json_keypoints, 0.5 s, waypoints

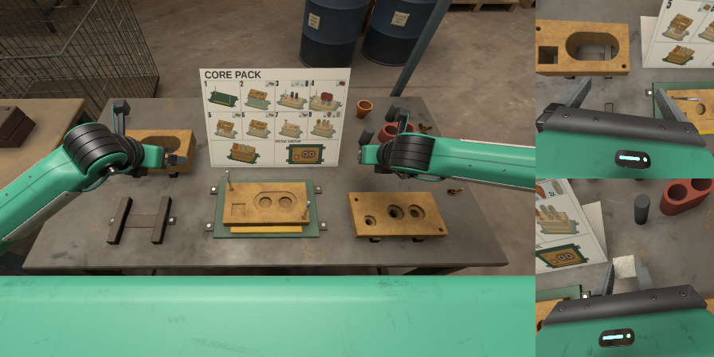R 557 -288 116, 60 1 -80, 0 -100 -1, 35. L 508 270 174, 56 -10 -82, -17 -99 0, 110. Base. Head 0 57. Camera 124 0 669, 54 0 -84, 0 -100 0
{"right": {"points": [485.6, -288.7, 211.8, 557.5, -260.1, 116.1, 557.4, -315.4, 115.5]}, "left": {"points": [440.3, 281.9, 272.6, 496.8, 206.1, 174.1, 518.7, 334.3, 173.9]}, "base": [0.0, 0.0, 0.000], "head": [0.000, 0.995]}

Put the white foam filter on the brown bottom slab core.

{"right": {"points": [419.2, -109.2, 216.1, 490.8, -82.8, 120.1, 490.8, -133.3, 119.5]}, "left": {"points": [440.4, 282.5, 272.6, 496.9, 206.7, 174.2, 518.9, 334.9, 173.9]}, "head": [0.000, 0.993]}
